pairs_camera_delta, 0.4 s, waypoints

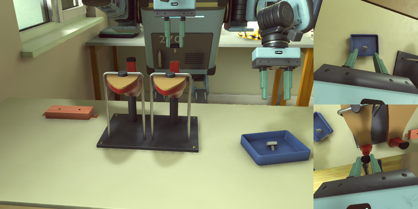R 52 -177 831, 3 91 40, -99 -2 11, 26. L 311 -25 759, -3 100 -9, -100 -2 8, 46. Base. Camera 436, -1 -91 -41

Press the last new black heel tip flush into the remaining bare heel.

R: position x=+0 y=+15 z=+7 rotation rx=-0.2 ry=-0.5 rz=+1.0 grip=-5 | L: position x=+0 y=+0 z=+0 rotation rx=+0.5 ry=-0.5 rz=-0.1 | base forward=+0 left=+0 turn_left=+0.0
